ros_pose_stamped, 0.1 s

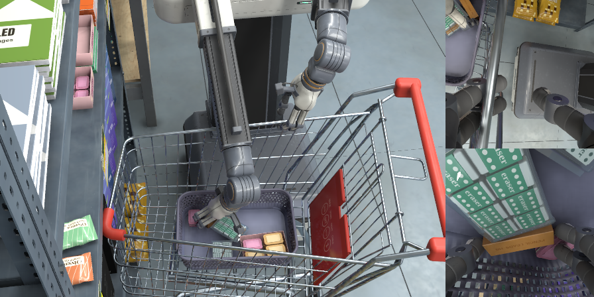R 521 -193 591, -39 -26 -88, 44 -89 6, 67, tips 0 -43 145, 12 42 146, -12 42 147. L 419 1 833, -18 -35 -92, -98 -4 21, 25, tips 0 21 145, 12 -20 147, -12 -20 146. Camera 1496 -273 1913, -67 7 -73, 12 99 -1
right_pose: {position: {x: 0.5207, y: -0.1931, z: 0.5912}, orientation: {x: 0.946, y: 0.214, z: -0.227, w: 0.083}}
right_gripper: {position: 0.0674}
right_thumb: {thumb_x: 0.0000, thumb_y: -0.0427, thumb_z: 0.1452}
right_index: {index_x: 0.0115, index_y: 0.0419, index_z: 0.1464}
right_middle: {middle_x: -0.0115, middle_y: 0.0418, middle_z: 0.1466}
left_pose: {position: {x: 0.4190, y: 0.0006, z: 0.8333}, orientation: {x: 0.720, y: -0.664, z: 0.053, w: 0.196}}
left_gripper: {position: 0.0247}
left_thumb: {thumb_x: 0.0000, thumb_y: 0.0214, thumb_z: 0.1455}
left_index: {index_x: 0.0115, index_y: -0.0205, index_z: 0.1467}
left_middle: {middle_x: -0.0115, middle_y: -0.0205, middle_z: 0.1463}

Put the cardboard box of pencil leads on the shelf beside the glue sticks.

right_pose: {position: {x: 0.5191, y: -0.1910, z: 0.5901}, orientation: {x: 0.946, y: 0.214, z: -0.227, w: 0.084}}
right_gripper: {position: 0.0485}
right_thumb: {thumb_x: 0.0000, thumb_y: -0.0377, thumb_z: 0.1452}
right_index: {index_x: 0.0115, index_y: 0.0369, index_z: 0.1463}
right_middle: {middle_x: -0.0115, middle_y: 0.0368, middle_z: 0.1466}
left_pose: {position: {x: 0.4194, y: 0.0037, z: 0.8322}, orientation: {x: 0.723, y: -0.660, z: 0.051, w: 0.195}}
left_gripper: {position: 0.0265}
left_thumb: {thumb_x: 0.0000, thumb_y: 0.0216, thumb_z: 0.1455}
left_index: {index_x: 0.0115, index_y: -0.0228, index_z: 0.1468}
left_middle: {middle_x: -0.0115, middle_y: -0.0206, middle_z: 0.1463}
